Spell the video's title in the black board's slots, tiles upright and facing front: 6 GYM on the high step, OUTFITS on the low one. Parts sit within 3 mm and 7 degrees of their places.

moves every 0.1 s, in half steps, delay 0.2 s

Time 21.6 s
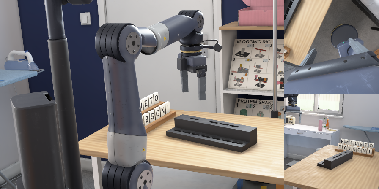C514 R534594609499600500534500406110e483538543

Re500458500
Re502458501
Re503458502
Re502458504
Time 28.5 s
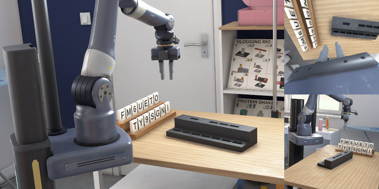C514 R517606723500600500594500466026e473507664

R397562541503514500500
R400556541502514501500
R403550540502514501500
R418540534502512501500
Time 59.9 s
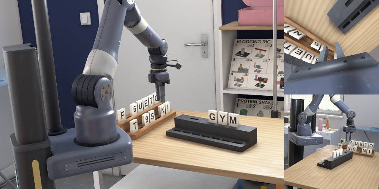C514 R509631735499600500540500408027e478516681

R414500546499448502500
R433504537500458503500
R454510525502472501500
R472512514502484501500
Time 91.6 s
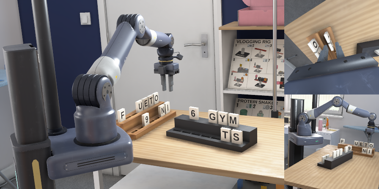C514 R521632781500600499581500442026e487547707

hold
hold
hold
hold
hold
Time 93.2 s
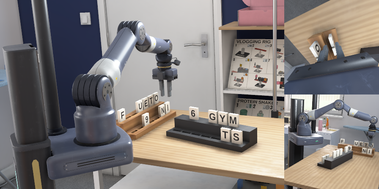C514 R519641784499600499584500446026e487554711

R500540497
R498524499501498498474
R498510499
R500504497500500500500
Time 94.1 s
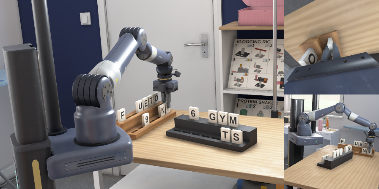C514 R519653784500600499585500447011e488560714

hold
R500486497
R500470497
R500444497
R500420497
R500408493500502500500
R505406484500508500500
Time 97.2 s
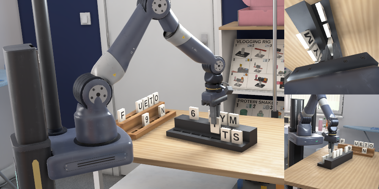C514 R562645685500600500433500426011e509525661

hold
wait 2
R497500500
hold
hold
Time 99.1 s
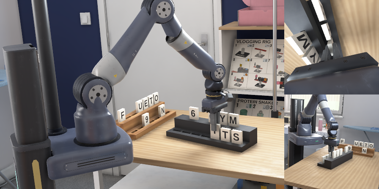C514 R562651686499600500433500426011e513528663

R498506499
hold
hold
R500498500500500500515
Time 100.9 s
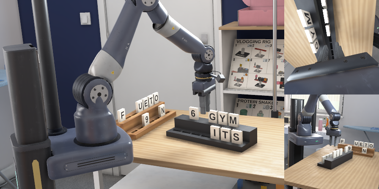C514 R551632691500600500450500413026e499517661

R388498554500440503500
R385500554502440501500
R389500552502442501500
R387500551502440501500
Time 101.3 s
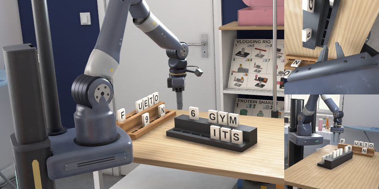C514 R527631703499600500492500400026e486511664

R385500554502440501500
R388498554502440501500
R388500554499440502500
R388500554499442502500
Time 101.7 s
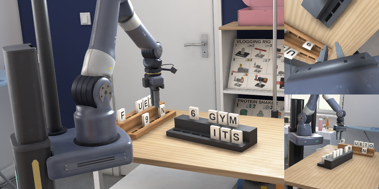C514 R502631714500600500536500407026e474508668

R389500552502442501500
R402502545502450501500
R420506538500458503500
R445512527500470503500
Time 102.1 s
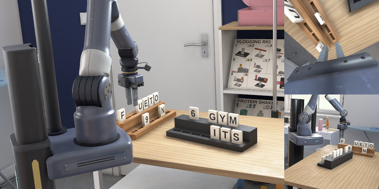C514 R479631726500600499572499431026e464508672

R468516516502482501500
R485512506
hold
hold
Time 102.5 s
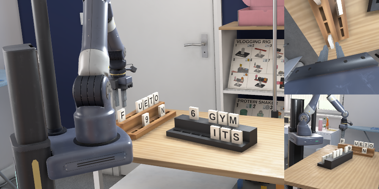C514 R468634731500600499584500446026e460510677

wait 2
R501500498
hold
R502500497
hold
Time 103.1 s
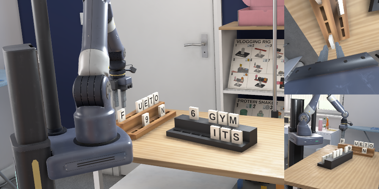C514 R468634731499600499584500446026e459510678

hold
hold
R500508500
R500518500500498500500
R501530498
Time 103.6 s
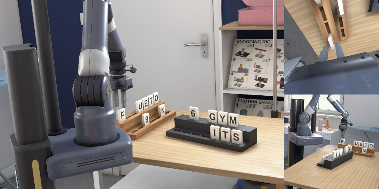C514 R468634731499600499584500446026e460510678

R501536498
R501530498
R500520497500500500474
R500510497
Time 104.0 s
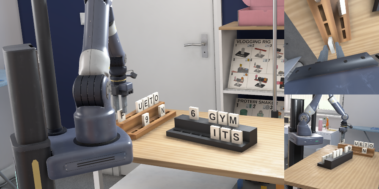C514 R469641731499600499584500446026e460513682

hold
R500500500
hold
hold
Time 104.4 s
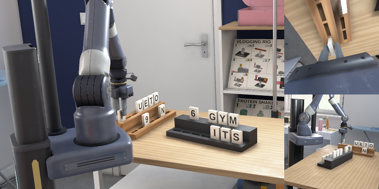C514 R469643731500600499584500446019e461515685

hold
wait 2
R500484497
R502470497
R509458494502506501500
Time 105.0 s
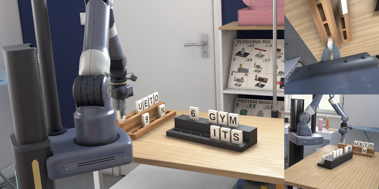C514 R469643731500600499584500446012e461515685

R521456488500512500500
R547468477500526500500
R572488466500542500500
R597498457500556500500
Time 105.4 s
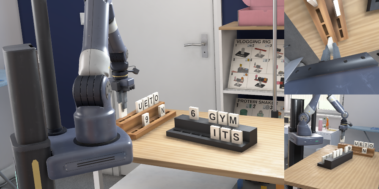C514 R472634730499600500581500441012e461511678

R610500449500564500500
R616498447500568500500
R618498445498568499500
R616500447498568499500
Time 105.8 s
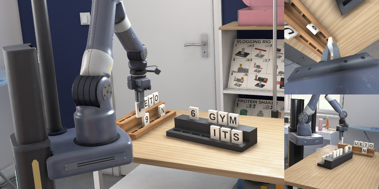C514 R493634720498600500549501413012e469510673

R618500445500570497500
R618500445500568497500
R616500447498568499500
R616510447498568499500
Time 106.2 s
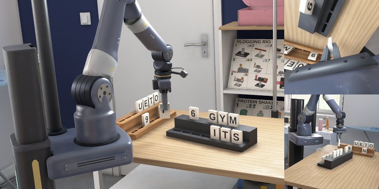C514 R518634709498600501499501400012e480511669

R615522449500566497500
R602542453500560497500
R583554462501550498500
R556546474501532498500
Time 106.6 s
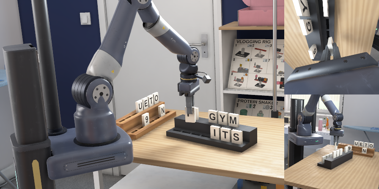C514 R542637698499600501451500413011e494516665

R535528483498518499500
R514512491498510499500
R504506498
hold
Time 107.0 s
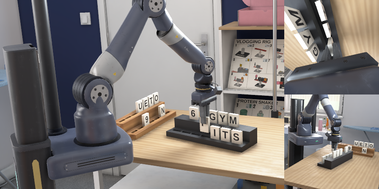C514 R554646693499600500433500425011e505523665

hold
R498498499
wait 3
R497498498
hold
hold
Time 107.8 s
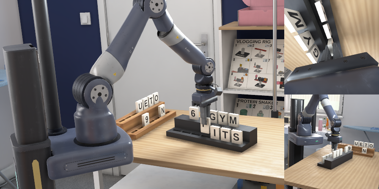C514 R554646693499600501433500426011e506524666

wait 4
R498502499
R498506499
R497508500
R498510499502500501500
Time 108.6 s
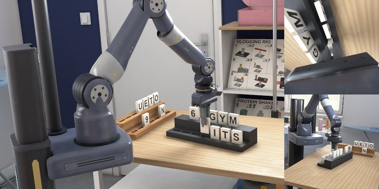C514 R553647693499600501433500426011e506524666

R498510499
R500510497
R498508499
R498508499
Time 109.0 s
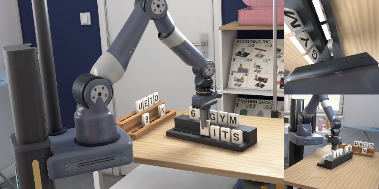C514 R553649693499600501433500426011e507525666

R498510499
R498510499
R498510499
R498510499
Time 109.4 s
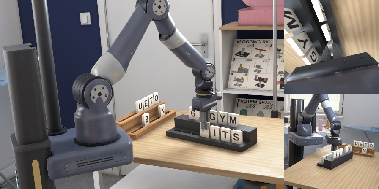C514 R553651693499600501433500426011e508526667

R498508499
hold
hold
hold
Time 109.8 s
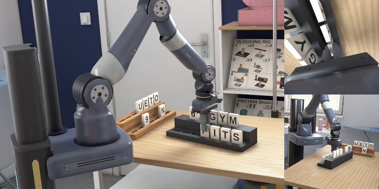C514 R553653693499600501433500426011e509527668

R498498499500500500515
hold
hold
hold
hold
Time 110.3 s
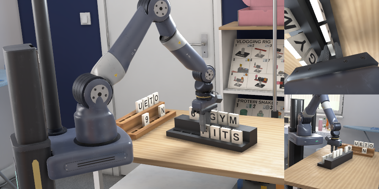C514 R553653693499600501433500426025e509528668

hold
R498486499
R498468499500498500500
R494442505500496500500
R488422516500490500500
R474418538500478500500
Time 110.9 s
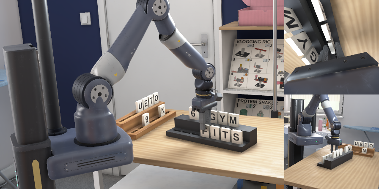C514 R553650694499600501433500426026e508526667

R462430561500464500500
R448456583499452502500
R439478599499444502500
R437494602500442500500
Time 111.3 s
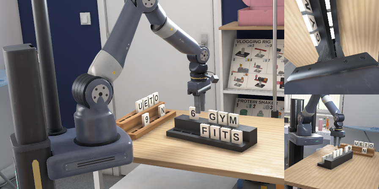C514 R548634702499600501446500416026e498518666

R437498602502442501500
R434500606502440501500
R436500607502440501500
R436498607502440501500
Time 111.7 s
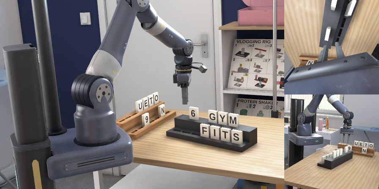C514 R535631724498600499486499401026e491519677

R435498604502440501500
R437500602500440500500
R437500602501440498500
R435498604503440500500
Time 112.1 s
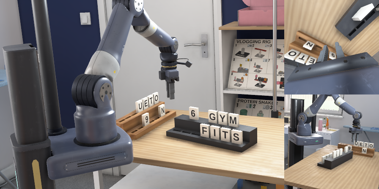C514 R521631747498600499531500405026e486525689

R439498599502444501500
R446500587502452501500
R456500569500460500500
R470504547500472500500
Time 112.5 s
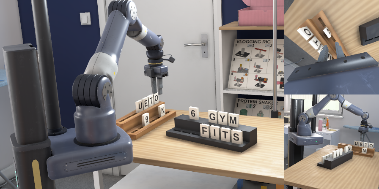C514 R508631770499600499570500428026e480534701

R481512529502484501500
R492510511502492501500
R499502502
hold
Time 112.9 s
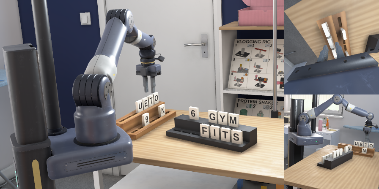C514 R500633782499600498584500446026e477542709

hold
hold
hold
R501498496
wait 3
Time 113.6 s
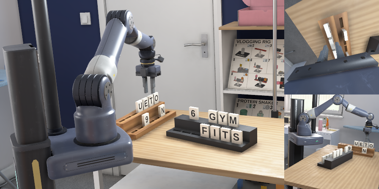C514 R500634782499600499585500447026e477542709

R500506497501500498500
R500518497
R498530499
R500536497
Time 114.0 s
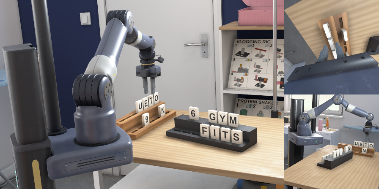C514 R500635782500600499585500447026e477542709

R500530497503500500500
R500518497503500500474
R500508497
R498504499
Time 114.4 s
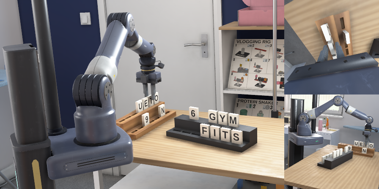C514 R500642782500600500585500447026e477545710

hold
hold
hold
hold
R500486497
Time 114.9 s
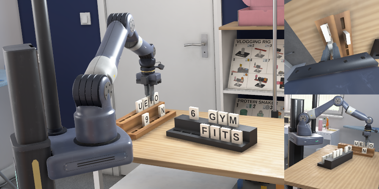C514 R500643782500600500585500447011e477545711

R500468497
R500438497
R501418496500502500500
R504414491500506500500
R511428478499512502500
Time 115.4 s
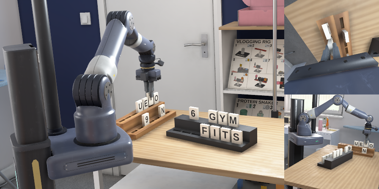C514 R500636782500600500585500447011e477542709

R523454455499526502500
R537478430500542500500
R548492409500554500500
R556496394500564500500
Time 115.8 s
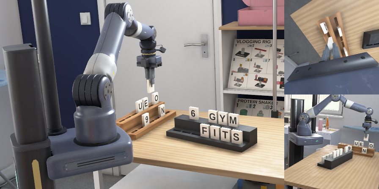C514 R503621777499600500578501438011e477534702

R559498387500568500500
R559498387497568500500
R561498388497568500500
R561498388500568500500
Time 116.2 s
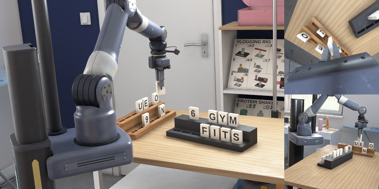C514 R515621756499600501543501410011e480523689

R559498387500568500500
R559502390498566499500
R559518390498566499500
R558538391498566499500
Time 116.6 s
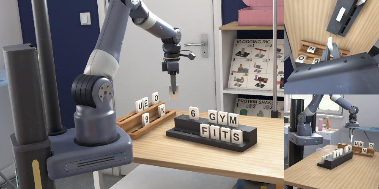C514 R528621732499600501492500400011e484516676

R551564404498558499500
R541584421498548499500
R529584444500534500500
R518568466500518500500
